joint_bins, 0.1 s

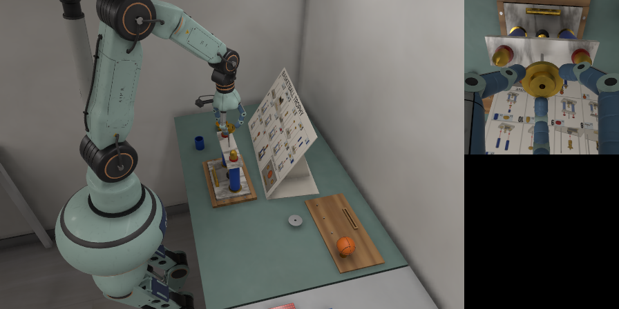R joints -28 10 119 -5 45 -31, 347 186 272, 0 0 -100, 46 89 0, 44, tips 0 -29 146, 27 16 146, -27 15 147. Torso joints 291. Base. Camera 173 -779 1010, 14 73 -66, 97 -22 -4

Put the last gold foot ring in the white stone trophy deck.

128 128 128 128 128 128 53 128 128 128 128 128 128 128 128 128 128 128 128 128
